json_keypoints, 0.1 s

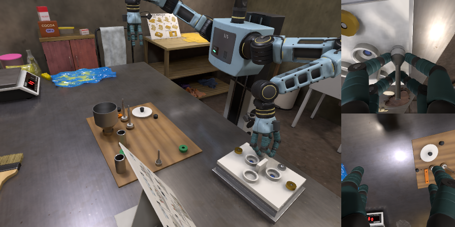R 526 -169 334, 0 0 -100, 0 100 0, 112, tips 19 -66 131, 19 66 131, -19 66 131, -19 -66 131. L 207 518 91, -7 34 -94, -98 -20 0, 17, tips 19 16 129, 19 -17 130, -19 -4 129, -19 5 130. Base. Camera 727 912 578, -30 -79 -53, -94 34 4
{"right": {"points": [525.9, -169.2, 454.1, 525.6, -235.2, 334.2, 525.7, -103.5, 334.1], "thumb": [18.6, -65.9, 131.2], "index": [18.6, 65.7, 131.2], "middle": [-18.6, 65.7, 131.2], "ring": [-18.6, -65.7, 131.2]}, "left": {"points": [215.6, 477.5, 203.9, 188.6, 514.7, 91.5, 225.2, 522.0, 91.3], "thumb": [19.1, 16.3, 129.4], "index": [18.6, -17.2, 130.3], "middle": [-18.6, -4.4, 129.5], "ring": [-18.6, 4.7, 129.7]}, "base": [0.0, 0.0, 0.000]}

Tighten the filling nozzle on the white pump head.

{"right": {"points": [525.6, -169.1, 454.3, 525.3, -235.1, 334.4, 525.4, -103.4, 334.2]}, "left": {"points": [216.1, 477.6, 204.3, 196.2, 516.1, 91.8, 218.0, 520.6, 91.7], "thumb": [18.6, -7.4, 116.9], "index": [18.1, 20.1, 105.8], "middle": [-18.6, 28.6, 102.4], "ring": [-18.6, -28.4, 102.5]}, "base": [0.0, -0.1, 0.001]}
